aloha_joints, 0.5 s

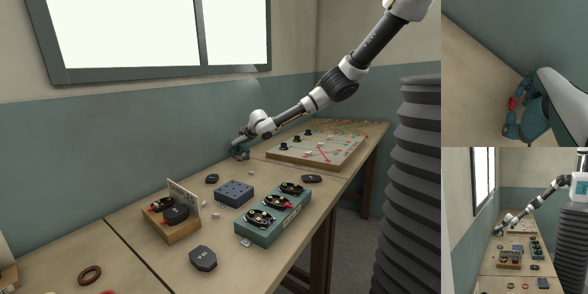R joints -4 43 58 15 -36 57, 313 -675 6, 0 0 -100, 53 -85 0, 18, tips 17 24 106, 17 70 108, 6 43 74, -10 40 66, -22 39 59. Torso joints 455. Base. Camera 639 215 375, -25 -92 -30, -95 28 -9
[-0.073, 0.757, 1.007, 0.270, -0.632, 0.993, 0.18, 0.017, 0.024, 0.106, 0.017, 0.070, 0.108, 0.006, 0.043, 0.074, -0.010, 0.040, 0.066, -0.022, 0.039, 0.059, 0.455, 0.000, 0.000, 0.000]

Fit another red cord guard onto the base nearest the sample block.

[-0.054, 0.744, 0.975, 0.262, -0.614, 0.981, 0.19, 0.017, 0.024, 0.107, 0.017, 0.070, 0.108, 0.006, 0.043, 0.074, -0.010, 0.040, 0.066, -0.021, 0.039, 0.060, 0.455, 0.000, 0.000, 0.000]
